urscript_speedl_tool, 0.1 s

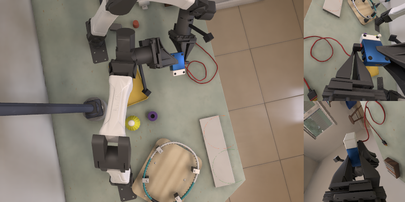R 82 790 218, 90 32 28, -40 88 27, 24. L 124 826 236, -13 60 -79, -92 -38 -13, 5. Camera 976, 1 100 10, 100 -1 0

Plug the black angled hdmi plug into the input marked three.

speedl(in_tool([0.052, 0.062, -0.001, -0.08, -0.08, -0.28]), a=5) # right
rq_move(208) # right
speedl(in_tool([-0.041, -0.006, 0.074, -0.01, 0.28, -0.09]), a=5) # left
rq_move(255) # left
